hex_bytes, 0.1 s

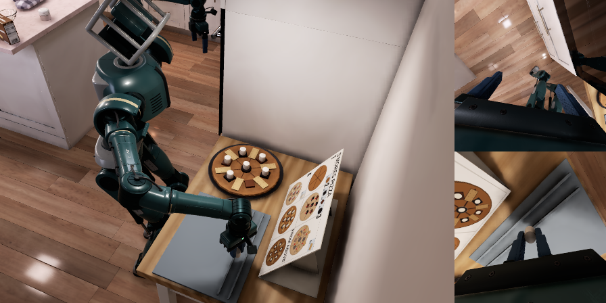R 63 1105 671, 0 100 0, -79 -1 -61, 21. L -102 912 1639, 1 100 0, 45 0 -89, 110. Base. Camera 1176, 2 70 71, 100 -3 0

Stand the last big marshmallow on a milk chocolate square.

7156F57CE80380A804D2B800800800800800800000800800800
